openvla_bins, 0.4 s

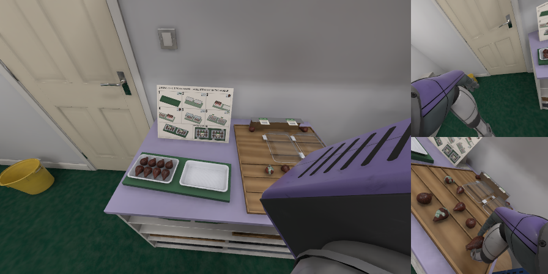R 567 215 502, 0 74 67, -26 -65 71, 18, tips 15 24 124, 15 69 125, 7 44 68, -10 40 60. L -546 212 33, 0 74 68, 57 56 -61, 96, tips 15 12 123, 21 -106 124, 4 -106 125, -13 -107 122. Base. Head -34 42. Camera 1359, 0 -74 -68

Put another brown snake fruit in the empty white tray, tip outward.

68 97 140 128 120 120 7 128 128 128 128 128 128 128 128 125 128 129 126 128 128 128 128 128 128 255 128 128 128 128 128 128 128 128 128 128 128 128 128 128 128 128 128
